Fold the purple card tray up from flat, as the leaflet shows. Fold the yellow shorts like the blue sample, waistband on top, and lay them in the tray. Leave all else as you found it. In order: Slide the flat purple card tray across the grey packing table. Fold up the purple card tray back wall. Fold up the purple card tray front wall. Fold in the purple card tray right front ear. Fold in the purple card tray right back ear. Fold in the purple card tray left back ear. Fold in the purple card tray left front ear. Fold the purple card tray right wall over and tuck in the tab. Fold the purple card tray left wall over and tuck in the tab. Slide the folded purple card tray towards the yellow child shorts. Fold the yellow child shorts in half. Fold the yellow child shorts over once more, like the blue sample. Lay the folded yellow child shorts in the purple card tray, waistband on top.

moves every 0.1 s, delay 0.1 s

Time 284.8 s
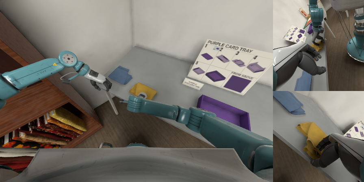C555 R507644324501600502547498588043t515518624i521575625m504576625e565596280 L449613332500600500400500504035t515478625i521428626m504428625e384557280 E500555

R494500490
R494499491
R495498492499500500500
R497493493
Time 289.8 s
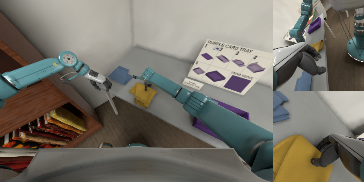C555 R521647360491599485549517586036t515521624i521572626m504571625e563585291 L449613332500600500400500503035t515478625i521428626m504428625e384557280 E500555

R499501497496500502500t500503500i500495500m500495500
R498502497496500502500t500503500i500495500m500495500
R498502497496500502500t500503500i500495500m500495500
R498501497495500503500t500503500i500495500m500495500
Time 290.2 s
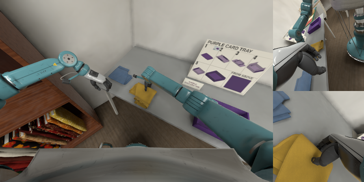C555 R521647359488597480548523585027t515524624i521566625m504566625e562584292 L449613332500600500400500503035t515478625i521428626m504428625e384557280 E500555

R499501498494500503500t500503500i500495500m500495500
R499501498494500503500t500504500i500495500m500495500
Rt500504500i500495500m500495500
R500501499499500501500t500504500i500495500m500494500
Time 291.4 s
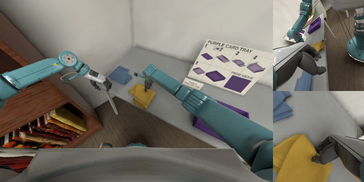C555 R520647357484595472547533582009t515527626i522551626m504550627e561584293 L449613332500600500400500503035t515478625i521428626m504428625e384557280 E500555

Rt504534487i497482491m501490494
hold
Rm501490494
Rt504530488
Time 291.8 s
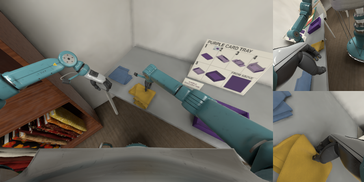C555 R520647357483595472547533582003t514532625i523550625m504551626e561583293 L449613332500600500400500503035t515478625i521428626m504428625e384557280 E500555

Ri496483492
hold
R500499500
R500497500
R500494500
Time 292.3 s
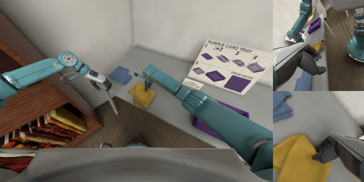C555 R520646357484595472547533582003t515532625i523550626m506551626e562583293 L449613332500600500400500503035t515478625i521428626m504428625e384557280 E500555

R499491499
R499489498
R499488498
R499486497501500499500
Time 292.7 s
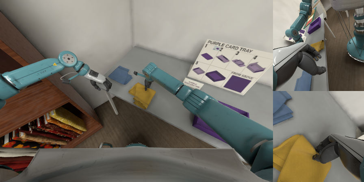C555 R520643357483595472547532582003t515532625i523550626m506551626e563583293 L449613332500600500400500503035t515478625i521428626m504428625e384557280 E500555

R498483496502500498500
R498480495502500498500
R498477494503500498500
R498475494
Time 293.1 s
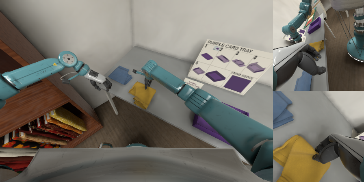C555 R519636355485596474548529583003t515532625i523550626m506551626e565583293 L449613332500600500400500503035t515478625i521428626m504428625e384557280 E500555

R498475494502499499500
R499475495503499498500e507493504
R500475496503498498500
R500475496502498499500
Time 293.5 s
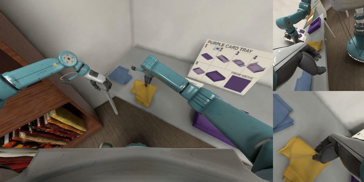C555 R519624353488597480548524585003t515532625i523550626m506551626e569580294 L449613332500600500400500503035t515478625i521428626m504428625e384557280 E500555

R501475495502498499500
R501475495502498498500
R501475496502498498500
R502476496502498499500
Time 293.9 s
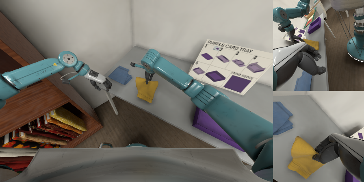C555 R519615351490598482546520587003t515532625i523550626m506551626e570579295 L449613332500600500400500503035t515478625i521428626m504428625e384557280 E500555

R506477495502497499500
R510478494502495499500
R513480494501495499500
R514481494501495499500
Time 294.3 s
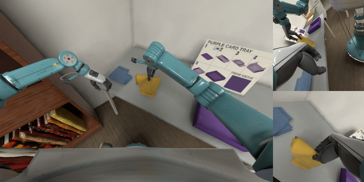C555 R522604349493599486541516590003t515533625i523550626m506551626e575576296 L449613332500600500400500504035t515478625i521428626m504428625e384557280 E500555

R513482495501495499500
R511485495501495500500e516491501
R509488496e514490501
R506492498500498500500e509492501
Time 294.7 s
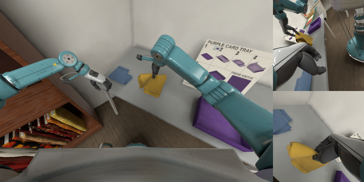C555 R527598347495599487535514593003t515533625i523550626m506551626e580573296 L449613332500600500400500503035t515478625i521428626m504428625e384557280 E500555

hold
hold
R500500500
hold
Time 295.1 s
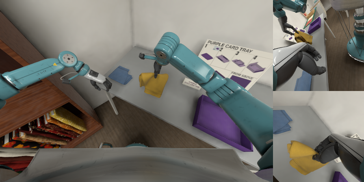C555 R528596346495599487533514593003t515533625i523550626m506551626e582572296 L449613332500600500400500503035t515478625i521428626m504428625e384557280 E500555

hold
hold
hold
hold
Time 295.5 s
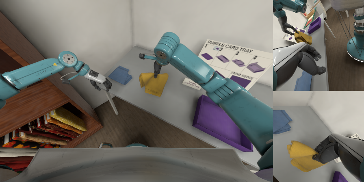C555 R528596346495599487533514593003t515533625i523550626m506551626e582572296 L449613332500600500400500503035t515478625i521428626m504428625e384557280 E500555

hold
hold
hold
hold
